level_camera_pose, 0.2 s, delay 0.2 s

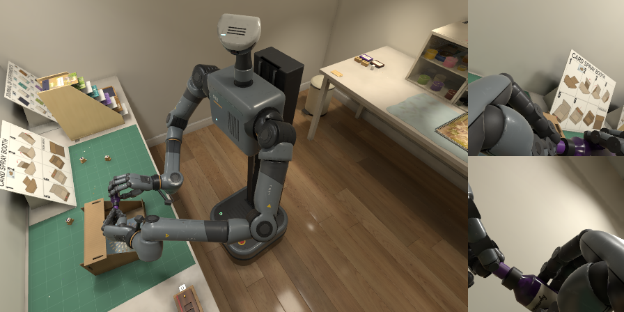R -465 798 512, -89 30 -33, -28 -95 -11, 27, tips 14 23 123, 25 66 124, 6 67 125, -14 67 121. L -445 798 438, -36 26 90, 93 1 37, 0, tips 14 -41 123, 24 -48 124, 6 -49 124, -13 -48 121. Base. Camera 1786, -2 75 66, 100 2 0
R384699378411530467472405489027t500500500i500500500m500500500r500500500 L389700360464526590593501537000t500500500i500500500m500500500r500500500 B500500500

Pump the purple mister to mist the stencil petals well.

R382699382410525465477403491012t507534488i498482494m500490496r500494498 L387699363464526590593501537000t507469484i498519490m500508496
